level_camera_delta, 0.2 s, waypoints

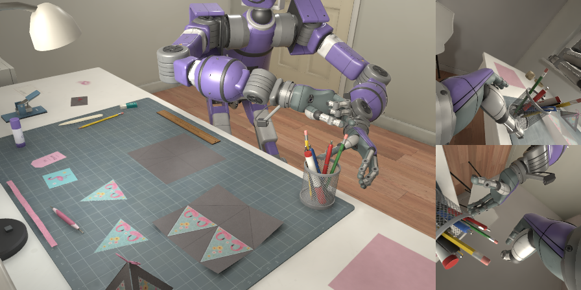R 285 359 767, 44 3 -90, 89 12 44, 7, tips 15 31 124, 15 63 125, 6 43 74, -10 40 66. L 311 493 800, -74 34 -58, -62 -1 79, 96, tips 15 12 123, 21 -102 125, 4 -106 126, -13 -107 121. Camera 559, 1 48 88, 100 -1 0

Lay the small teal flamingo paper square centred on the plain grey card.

R471484508507505494510t500492500i500508500m500500500r500500499 L500500500t500499501i500497499m500500500r500500500
